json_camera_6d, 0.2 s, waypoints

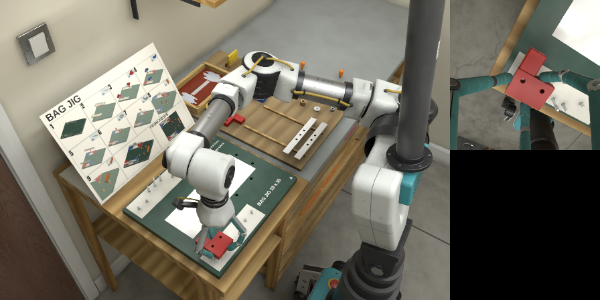R -19 237 1051, 2 67 74, 59 -60 54, 44, tips 0 -27 199, 25 15 199, -25 15 199. Base. Camera 1004, -1 -68 -73
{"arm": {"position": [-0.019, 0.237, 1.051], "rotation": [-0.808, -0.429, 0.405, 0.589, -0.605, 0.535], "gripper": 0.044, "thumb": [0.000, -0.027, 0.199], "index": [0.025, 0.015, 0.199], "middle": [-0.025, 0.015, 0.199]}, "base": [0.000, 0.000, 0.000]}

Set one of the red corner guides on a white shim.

{"arm": {"position": [-0.020, 0.251, 1.061], "rotation": [-0.808, -0.429, 0.403, 0.589, -0.599, 0.543], "gripper": 0.030, "thumb": [0.000, -0.020, 0.197], "index": [0.010, 0.009, 0.195], "middle": [-0.009, 0.010, 0.195]}, "base": [0.000, 0.000, 0.000]}
